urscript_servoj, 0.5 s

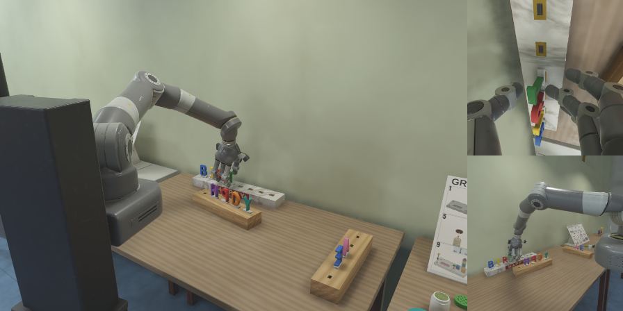R joints -27 74 -52 71 -85 -63 -10, 808 30 87, 26 15 -95, -94 25 -22, 35, tips 0 -48 176, 30 39 178, 0 10 177, -30 38 178. Torso joints 853. Camera -528 -602 680, 86 39 -32, 41 -91 -2
servoj([-0.4643, 1.2940, -0.9006, 1.2403, -1.4803, -1.1064, -0.1809])
rq_move(196)
set_thumb([0.000, -0.048, 0.176])
set_index([0.030, 0.039, 0.178])
set_middle([0.000, 0.010, 0.177])
set_ring([-0.030, 0.038, 0.178])
set_torso([0.853])

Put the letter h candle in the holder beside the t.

servoj([-0.4665, 1.2859, -0.9033, 1.2440, -1.4842, -1.1113, -0.1770])
rq_move(202)
set_thumb([0.000, -0.043, 0.176])
set_middle([0.000, 0.012, 0.178])
set_ring([-0.030, 0.039, 0.178])
